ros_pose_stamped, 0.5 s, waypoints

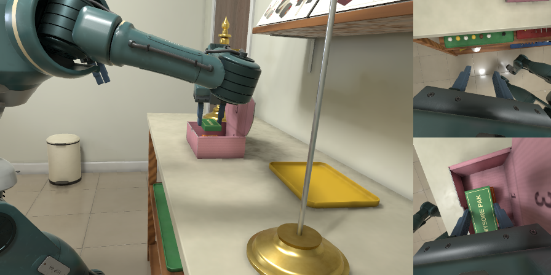R 509 -241 891, 19 19 -96, 70 -72 0, 51. L 448 180 981, 19 -33 -92, -88 -47 -2, 49. Base. Camera -317 -768 1096, 81 53 -25, 56 -83 6
right_pose: {position: {x: 0.5091, y: -0.2406, z: 0.8913}, orientation: {x: -0.918, y: -0.372, z: -0.126, w: 0.054}}
right_gripper: {position: 0.0511}
left_pose: {position: {x: 0.4477, y: 0.1805, z: 0.9810}, orientation: {x: 0.841, y: -0.505, z: 0.172, w: 0.093}}
left_gripper: {position: 0.0495}
base: {forward: 0.0000, left: 0.0000, turn_left: 0.000}

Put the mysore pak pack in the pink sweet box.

right_pose: {position: {x: 0.5182, y: -0.2488, z: 0.8517}, orientation: {x: -0.918, y: -0.372, z: -0.126, w: 0.054}}
right_gripper: {position: 0.0488}
left_pose: {position: {x: 0.4481, y: 0.1803, z: 0.9806}, orientation: {x: 0.841, y: -0.505, z: 0.171, w: 0.093}}
base: {forward: 0.0001, left: 0.0001, turn_left: 0.000}
